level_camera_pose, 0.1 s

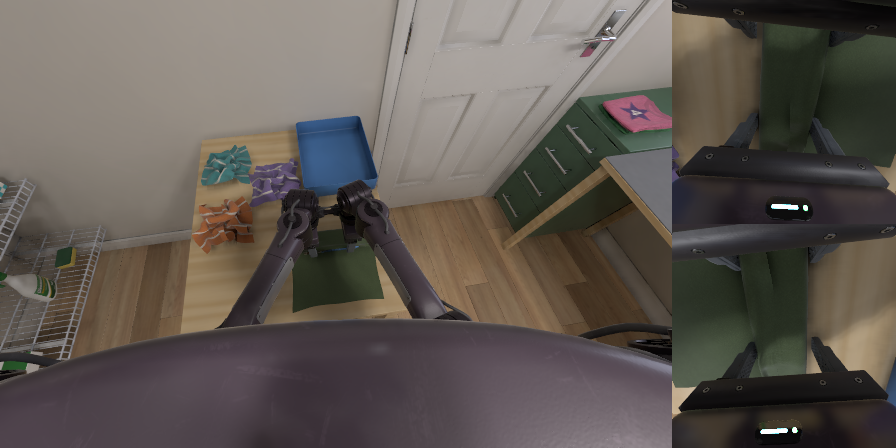R 36 733 366, -3 100 0, -16 0 99, 78. L -73 734 349, 4 100 1, 16 0 -99, 74. Base. Camera 1509, 0 87 49, 100 0 0
R509683341497600500484500599078 L482683337504600501516500401074 B500500500

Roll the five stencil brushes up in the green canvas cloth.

R509683342497600500484500599075 L482683338504600501516500401072
